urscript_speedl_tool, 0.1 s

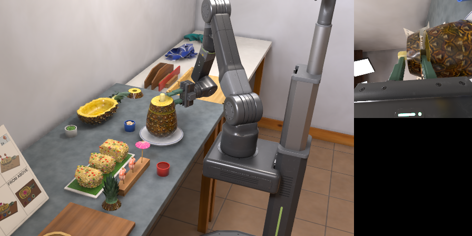R 1 781 1644, -78 1 -63, 1 100 1, 33. Base. Camera 1807, 2 47 88, 100 -4 0

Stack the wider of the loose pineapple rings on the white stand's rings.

speedl(in_tool([-0.001, 0.019, -0.086, 0.00, 0.00, 0.00]), a=5)
rq_move(181)
set_base([0.000, 0.000, 0.00])
